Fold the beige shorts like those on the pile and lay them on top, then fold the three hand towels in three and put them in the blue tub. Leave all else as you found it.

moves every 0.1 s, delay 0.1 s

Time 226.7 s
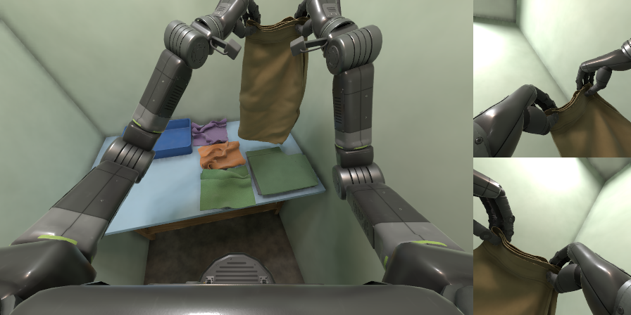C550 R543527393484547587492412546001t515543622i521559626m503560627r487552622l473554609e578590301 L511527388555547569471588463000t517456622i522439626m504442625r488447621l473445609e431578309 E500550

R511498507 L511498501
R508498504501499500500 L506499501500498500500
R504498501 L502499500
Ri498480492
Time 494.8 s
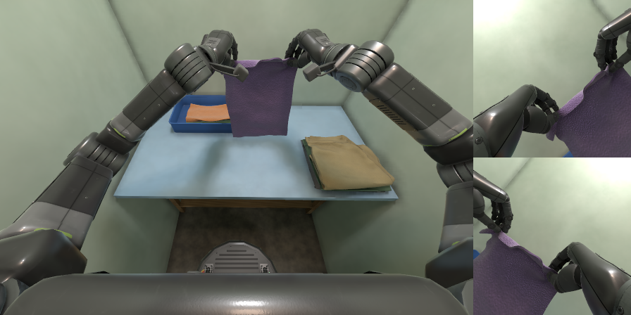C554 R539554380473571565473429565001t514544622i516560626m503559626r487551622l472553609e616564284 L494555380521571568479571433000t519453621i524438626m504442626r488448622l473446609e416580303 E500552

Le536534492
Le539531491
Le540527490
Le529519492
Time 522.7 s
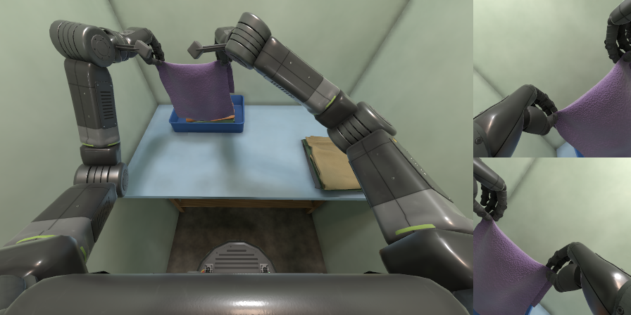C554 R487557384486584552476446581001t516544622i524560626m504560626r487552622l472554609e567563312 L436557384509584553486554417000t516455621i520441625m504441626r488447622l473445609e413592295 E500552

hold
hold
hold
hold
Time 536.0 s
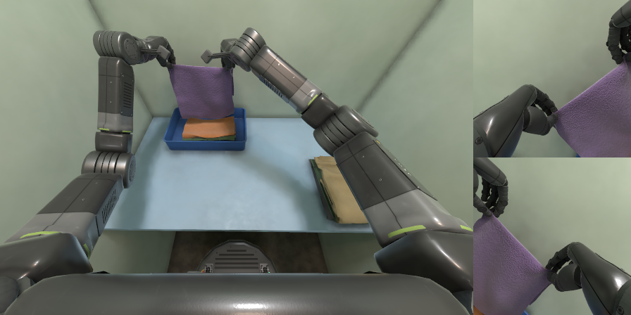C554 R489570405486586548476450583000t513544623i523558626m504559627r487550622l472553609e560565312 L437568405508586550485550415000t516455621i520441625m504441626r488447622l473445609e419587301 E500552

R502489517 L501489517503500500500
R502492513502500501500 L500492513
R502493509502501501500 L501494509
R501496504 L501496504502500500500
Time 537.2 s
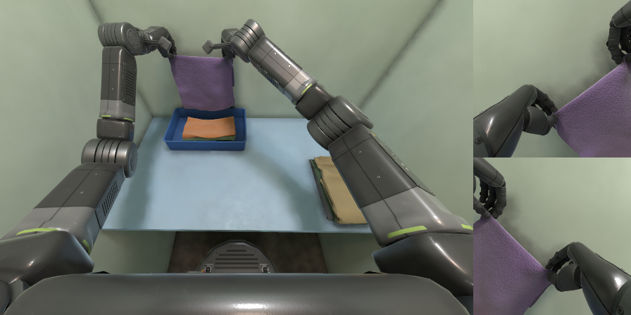C554 R489565414485584552477446581000t513544623i523558626m504559627r487550622l472553609e555560313 L437564414509584553485554417000t516455621i520441625m504441626r488447622l473445609e422581304 E500552

hold
hold
hold
hold
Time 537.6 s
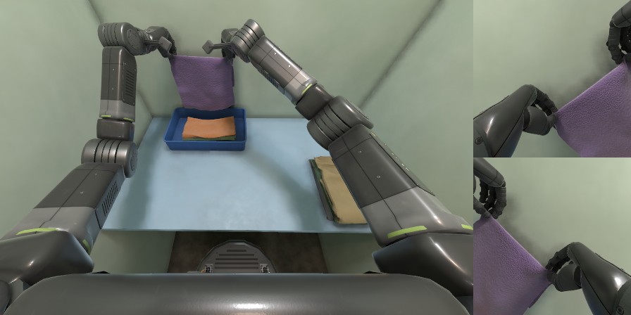C554 R489565414485584552477446581000t513544623i523558626m504559627r487550622l472553609e555560313 L437564414509584553485554417000t516455621i520441625m504441626r488447622l473445609e422581304 E500552

hold
hold
hold
hold
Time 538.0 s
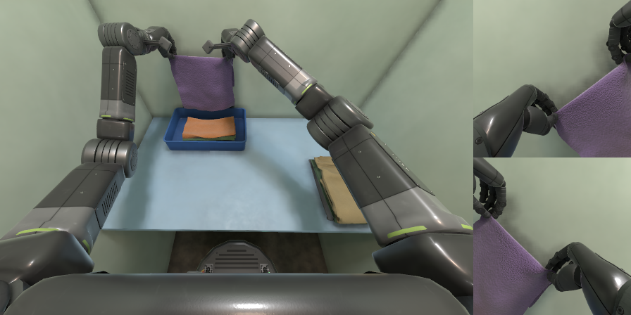C554 R489565414485584552477446581000t513544623i523558626m504559627r487550622l472553609e555560313 L437564414509584553485554417000t516455621i520441625m504441626r488447622l473445609e422581304 E500552

hold
hold
R502502498 L501500499
R501505498 L500503498
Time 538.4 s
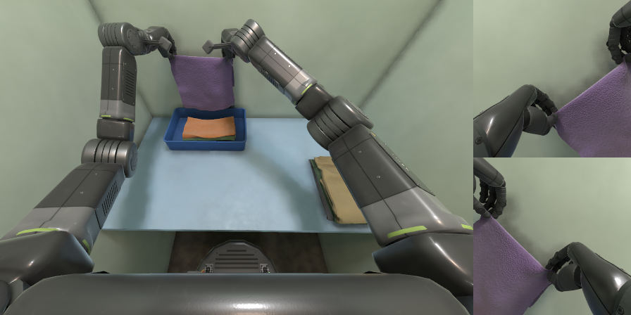C554 R489565414485584552477446581000t513544623i523558626m504559627r487550622l472553609e555560313 L437564414509584553485554417000t516455621i520441625m504441626r488447622l473445609e422581304 E500552

R501510497499500500500 L501507497499500500500
R501513496 L500510497
R502515494499499499500 L501512496499499500500
R502514494499499499500 L501512495499499500500
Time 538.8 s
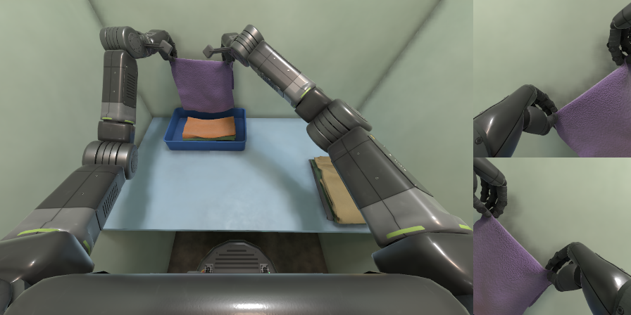C554 R489569413485584552477446581000t513544623i523558626m504559627r487550622l472553609e555562313 L437567413509584553485554417000t516455621i520441625m504441626r488447622l473445609e421582304 E500552

R501513494 L501511494498500500500
R501514493498500500500 L501512494
R501514493 L500512493498500500500
R502514493498500500500 L500512493
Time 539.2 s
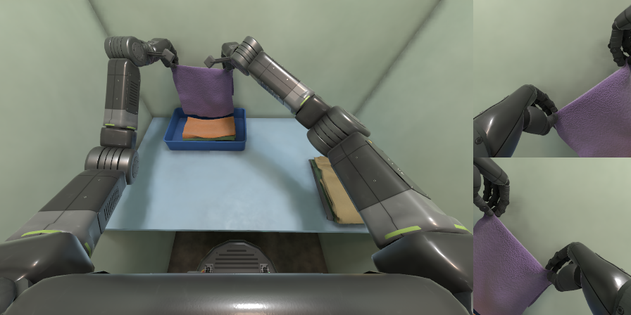C554 R489575411486585550476448582000t513544623i523558626m504559627r487550622l472553609e557566312 L437572412509586551485552416000t516455621i520441625m504441626r488447622l473445609e421586302 E500552

R502514492498500499500 L501511492498500501500
R502512491498500499500 L501511491498500501500
R501512490498500499500 L501511490498500501500
R501512490 L500511489498500500500
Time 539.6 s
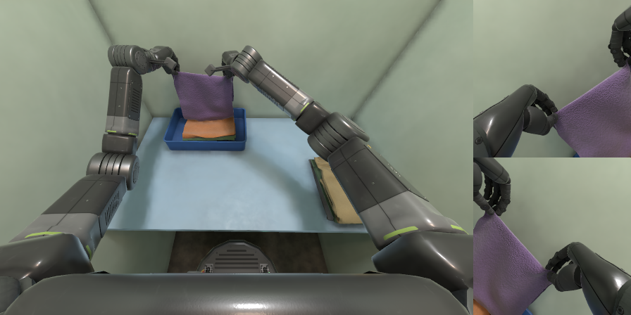C554 R489581408486587548476450583000t513544623i523558626m504559627r487550622l472553609e558569311 L437578409508587549485550414000t516455621i520441625m504441626r488447622l473445609e420589300 E500552

R501511490498500499500 L500510489498500500500
R502511490498500499500e505503499 L500510489498500500500
R502510489497500500500 L501510489498500501500
R502510489498500500500 L501510488498500501500
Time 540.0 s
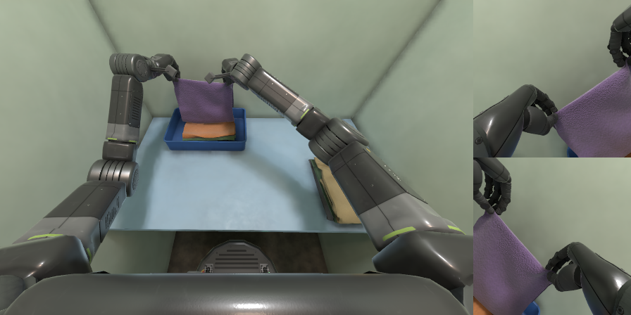C554 R489586405487588546475453584000t513544623i523558626m504559627r487550622l472553609e560572311 L437582405508588547485547413000t516455621i520441625m504441626r488447622l473445609e419593297 E500552

R501510488498500500500 L501510488497500501500
R501510488498500499500 L500510487
R501509488497500499500 L500509487498500500500
R501508488 L500509487498500500500
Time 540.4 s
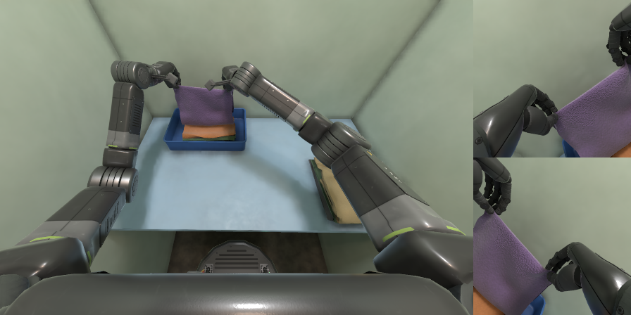C554 R489591400488589543475455586000t513544623i523558626m504559627r487550622l472553609e562575310 L437587401507590544485544412000t516455622i520441625m504441626r488447622l473445609e418597294 E500552

R502507488498500499500 L500507488497500500500
R502507489498500499500 L500506489
R501504491 L500504491
R501503493499500500500 L500503493499500501500
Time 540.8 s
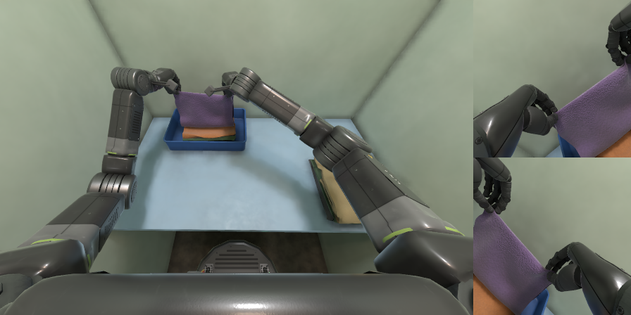C554 R489594396489591540474458587000t513544623i523558626m504559627r487550622l472553609e564577309 L437591396507591541485542411000t516455622i520441625m504441626r488447622l473445609e417600291 E500552

hold
L501499498
hold
hold
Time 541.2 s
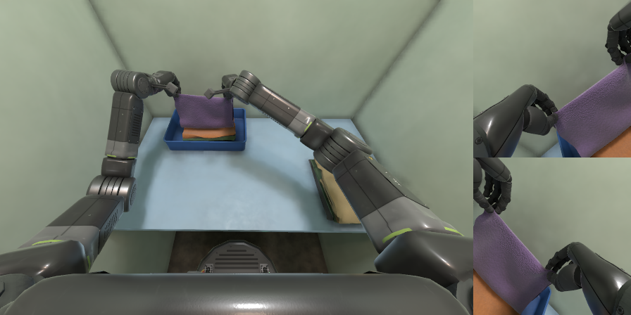C554 R489595395489591540474459587000t513544623i523558626m504559627r487550622l472553609e564578308 L437592395507591540484541410000t516455622i520441625m504441626r488447622l473445609e416601290 E500552

hold
hold
hold
hold
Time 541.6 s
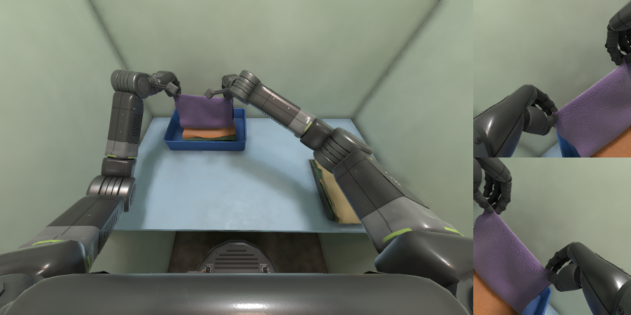C554 R489595395489591539474459587000t513544623i523558626m504559627r487550622l472553609e564578308 L437592395507591540484541410000t516455622i520441625m504441626r488447622l473445609e416601290 E500552

hold
hold
hold
hold
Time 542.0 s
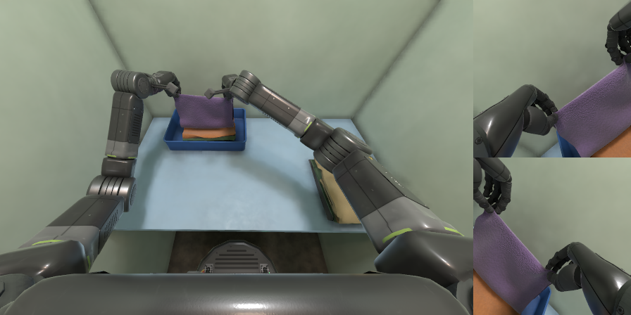C554 R489595395489591539474459587000t513544623i523558626m504559627r487550622l472553609e564578308 L437592395507591540484541410000t516455622i520441625m504441626r488447622l473445609e416601290 E500552

R502500497499500500500 L500500497499500500500
R502503494 L500503494
R501506491498501500500 L501507490498500500500
R501509489498501499500 L501509488498500500500
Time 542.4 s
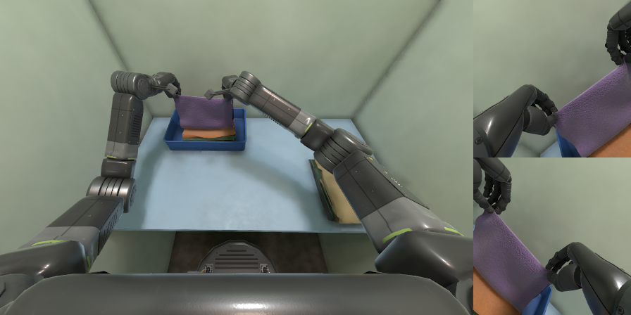C554 R489597393489592539474460588000t513544623i523558626m504559627r487550622l472553609e565578308 L437593393507592539484540410000t516455622i520441625m504441626r488447622l473445609e416601290 E500552

R501510488497500499500 L500510487497500500500
R501510487497500499500 L500510487497500500500
R502510487 L501510487497500500500
R501510487498500500500 L501510487
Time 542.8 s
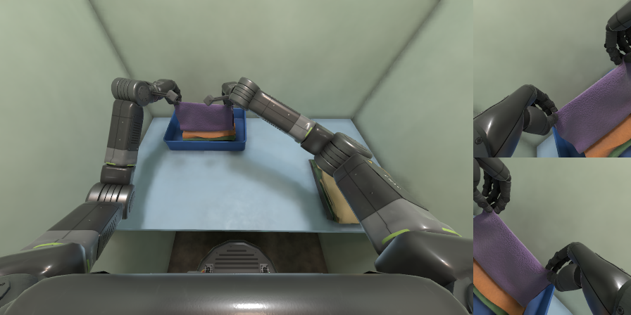C554 R489601389490593535475464590000t513544623i523558626m504559627r487550622l472553609e565581307 L437598389507593536484537408000t516455622i520441625m504441626r488447622l473445609e415604287 E500552

R502510487498500500500 L501511487498499501500
R501509487498500499500 L500510487498499501500
R501509488498500499500 L501509488498500501500
R501507490e504501499 L500507490498500500500
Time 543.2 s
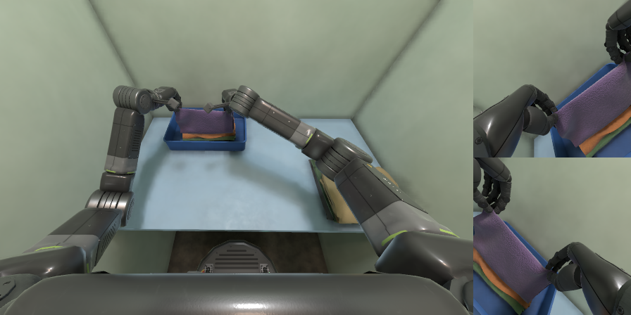C554 R489605384491594533474466590000t513544623i523558626m504559627r487550622l472553609e567584306 L437603384506594534485534407000t516455622i520441625m504441626r488447622l473445609e414608283 E500552

R502505492499500500500 L500506492
R501503494499500500500 L500504494499500500500
R501501496
hold
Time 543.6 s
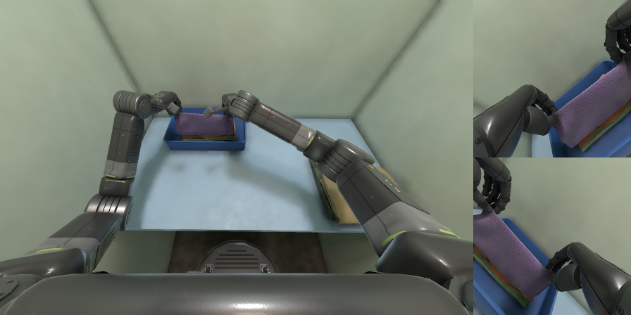C554 R489608381491594531474467591000t513544623i523558626m504559627r487550622l472553609e568585305 L437605381506595532484533407000t516455622i520441625m504441626r488447622l473445609e413609280 E500552

hold
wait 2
R501499503 L501499502
R501499507 L500499507500500501500
R501500512499499500500 L500501513499500501500
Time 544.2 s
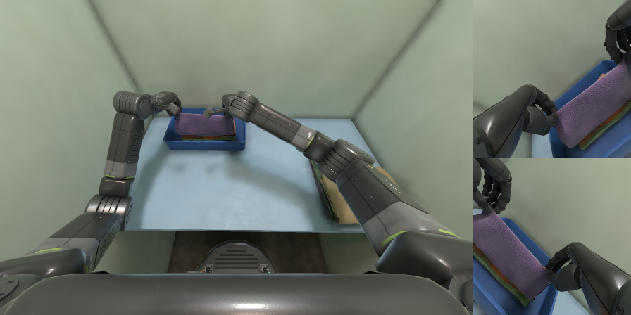C554 R489608382491595531474468591000t513544623i523558626m504559627r487550622l472553609e568585305 L437605381506595532484532407000t516455622i520441625m504441626r488447622l473445609e413610280 E500552

R501501515 L500502516499501501500
R501502517499500499500 L501503518499501501500
R501503516499500499500 L501503518499500501500
R501503516498500499500 L501504517
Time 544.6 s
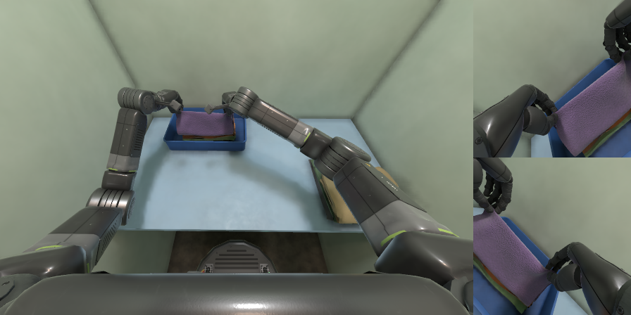C554 R489609387491595530474469591000t513544623i523558626m504559627r487550622l472553609e565583306 L437607387505595530483531406000t516455622i520441625m504441626r488447622l473445609e415607284 E500552

R501505516 L500506516498500500500
R501506516499500500500 L500508516498500500500
R501508515499500500500 L501508516
R502508514499500500500 L501509515499500501500
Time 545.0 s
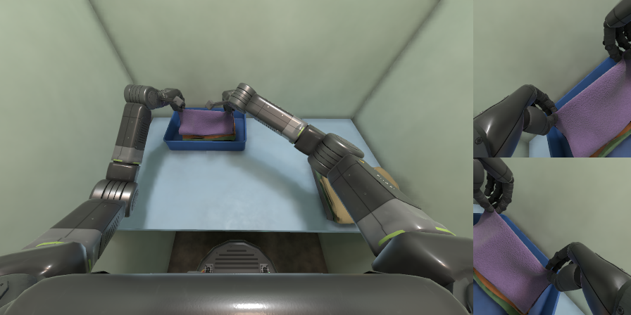C554 R489612393492596527473472592000t513544623i523558626m504559626r487550622l472553609e561581308 L437610394505596528483528406000t516455622i520441625m504441626r488447622l473445609e417603289 E500552

R501509513499500500500 L501509515
R501510513 L501511514
R501511512 L501512513499500500500
R501512512500500499500 L500513512
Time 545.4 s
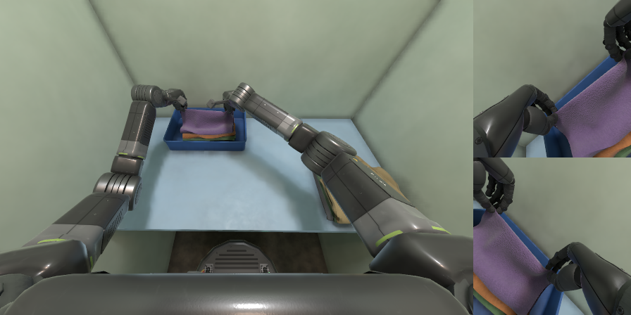C554 R489616399492596525473473593000t513544623i523558626m504559626r487550622l472553609e556580308 L437614400504596526483527405000t516455622i520441625m504441626r488447622l473445609e420601292 E500552

R501512511 L500513511
R501512510500500500500 L501514510
R502513509 L501514509
R502513508501500501500e488495501 L501514508502499500500
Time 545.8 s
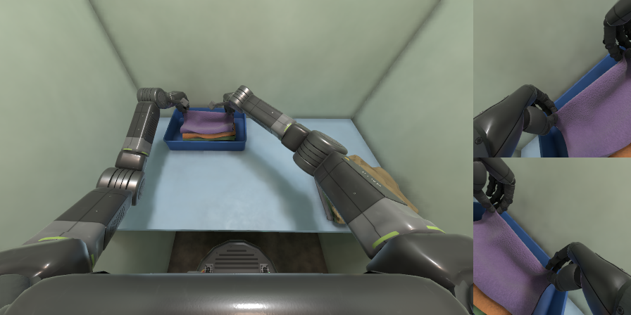C554 R489621404493597525473474593000t513543623i523558626m504559626r487550622l472553609e550580308 L437620405505597525483526405000t516455622i520441625m504441626r488447622l473445609e422599294 E500552

R501513508502500501500e489494501 L500515507
R501511507503500501500e490496501 L500515505503500500500
R501511505503500500500e490499499 L500512504503500500500
R502508503503500500500e493499499 L501509503503500500500
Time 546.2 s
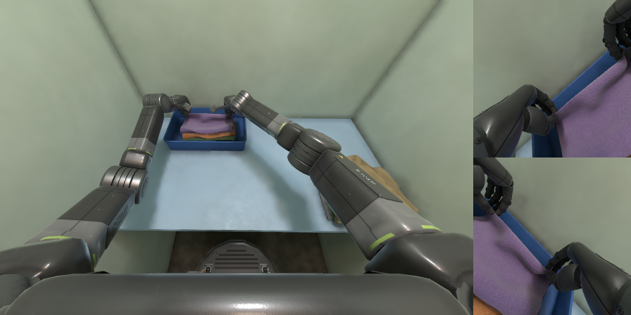C554 R489627407492596526473472592000t513544623i523558626m504559626r487550622l472553609e546578308 L437627408505596527483528405000t516455622i520441625m504441626r488447622l473445609e424598295 E500552

R502505502503500501500e495498501 L501506502
Re497499501 L501503500501500500500
hold
hold
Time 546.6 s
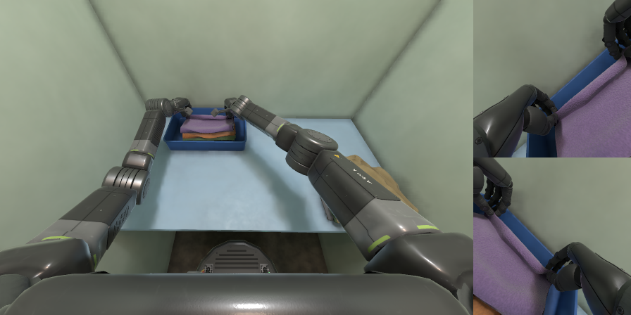C554 R489630409491595530473469591000t513544623i523558626m504559626r487550622l472553609e545578308 L437630409505595530483530406000t516455622i520441625m504441626r488447622l473445609e425599295 E500552

L500498499
R501499499
hold
hold
hold
